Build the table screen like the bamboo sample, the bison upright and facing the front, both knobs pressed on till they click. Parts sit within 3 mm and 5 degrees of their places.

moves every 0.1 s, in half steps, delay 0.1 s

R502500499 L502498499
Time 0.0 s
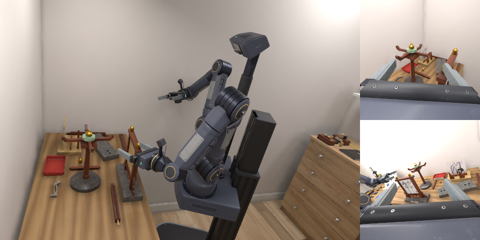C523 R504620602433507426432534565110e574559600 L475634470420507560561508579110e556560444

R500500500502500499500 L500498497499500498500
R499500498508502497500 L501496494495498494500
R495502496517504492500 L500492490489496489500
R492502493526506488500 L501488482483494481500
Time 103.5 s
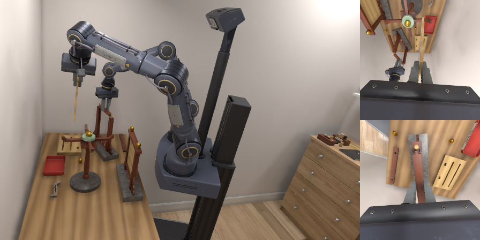C523 R423644574498600502423500436017e493548583 L416583483481586547405496468005e503549446

R503498500
hold
hold
hold
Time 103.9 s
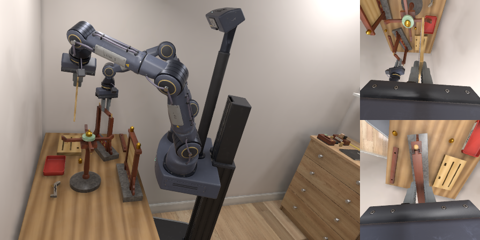C523 R423644574498600502423500436017e493548583 L415583483481586547405496468005e503549446

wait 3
R503500500
R503502500
R503504500500502500500
R503506500
R503510500
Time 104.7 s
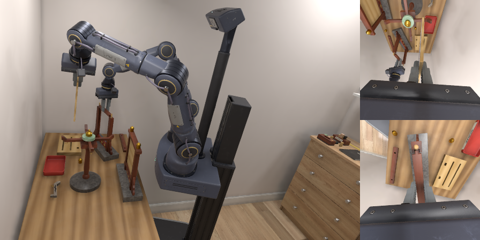C523 R424645574498600503423500437017e493548583 L416583483481586547405496468005e503549446

R503508500
R503506500
hold
R503502500
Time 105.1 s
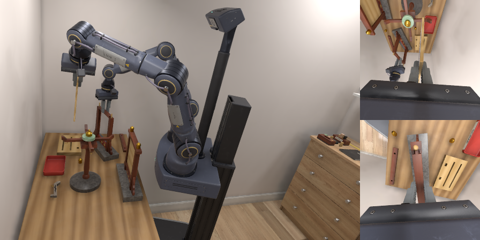C523 R424646574498600502422500437017e492549583 L415583483481586547405496468005e503549446

hold
hold
hold
R501504502501500502508
R501510502
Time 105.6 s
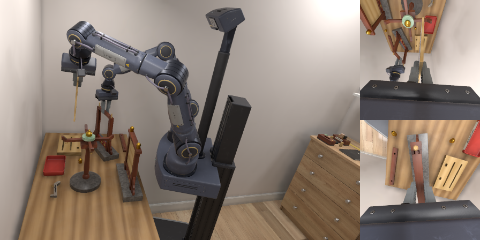C523 R424647574498600502422500437017e492549583 L416583483481586547405496468005e503549446

R503522500
R504532502
R504542502
R501548502
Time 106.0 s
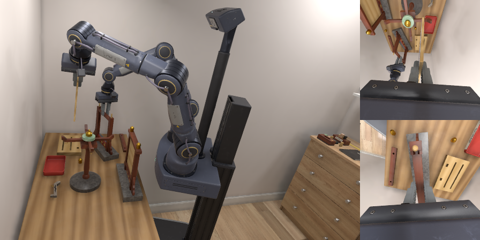C523 R424651574498600503422500437017e490550582 L416583483481586547405496468005e503549446

R501552502502500496500
R503552500504500495500
R503550500507500492500
R501550502508502491500
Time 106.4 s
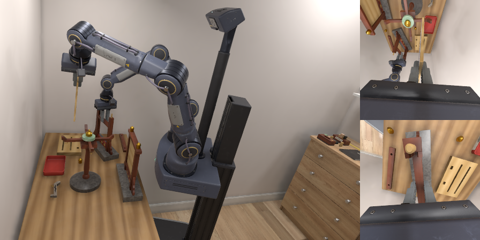C523 R424663574501600505423503437017e483555579 L415583483481586547405496468005e503549446

R501550502508502491500
R503550500507500492500
R503544500505500494500
R504544502504500495500
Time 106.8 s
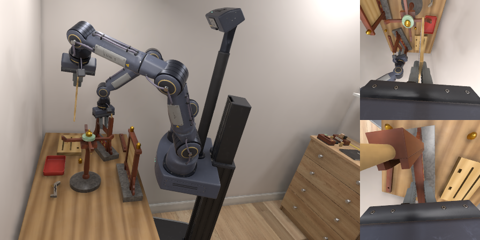C523 R424672574506599510423511438017e477560575 L415583483481586547405496468005e503549446

R504542502
R504540502
R502536503
R502532503498500501500
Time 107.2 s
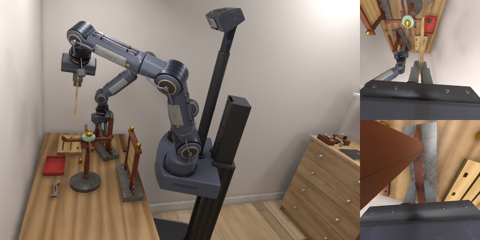C523 R424682574508599511423513438017e472567573 L416583483481586547405496468005e503549446

R504526502
R503522500498500501500
R501520502
R501516502
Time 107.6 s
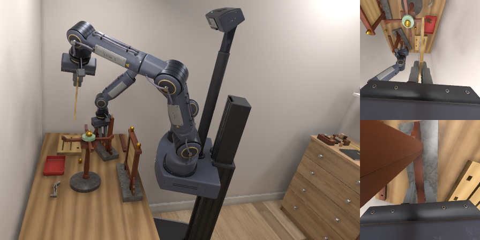C523 R424687574508599510423512438017e469569573 L416583483481586547405496468005e503549446

R501510502
R503508500
hold
hold
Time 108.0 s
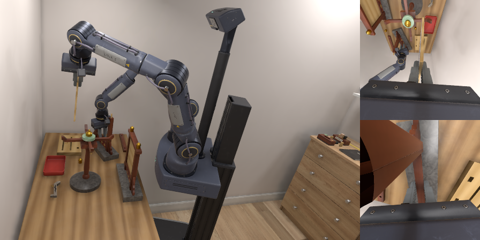C523 R424688574507599510423512438017e469570573 L416583483481586547405496468005e503549446

hold
R503506500500500500490
R503504500
R501502502
R501500502 L502498503
L504500509496498501500
